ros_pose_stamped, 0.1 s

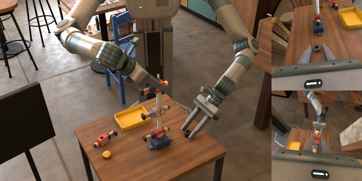R 676 -15 317, -32 62 -72, 89 45 0, 24. L 635 111 22, 32 -64 -70, -89 -46 1, 48. Base. Camera 1607 -67 978, -81 -3 -59, 1 100 -6
right_pose: {position: {x: 0.6765, y: -0.0147, z: 0.3172}, orientation: {x: -0.484, y: -0.791, z: -0.196, w: 0.320}}
right_gripper: {position: 0.0243}
left_pose: {position: {x: 0.6354, y: 0.1108, z: 0.0222}, orientation: {x: 0.786, y: -0.479, z: 0.331, w: 0.205}}
left_gripper: {position: 0.0482}
base: {forward: 0.0000, left: 0.0000, turn_left: 0.000}

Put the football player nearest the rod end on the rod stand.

right_pose: {position: {x: 0.6773, y: -0.0150, z: 0.3306}, orientation: {x: -0.484, y: -0.791, z: -0.197, w: 0.319}}
right_gripper: {position: 0.0004}
left_pose: {position: {x: 0.6333, y: 0.1157, z: 0.0280}, orientation: {x: 0.787, y: -0.479, z: 0.331, w: 0.205}}
base: {forward: 0.0000, left: -0.0002, turn_left: 0.000}
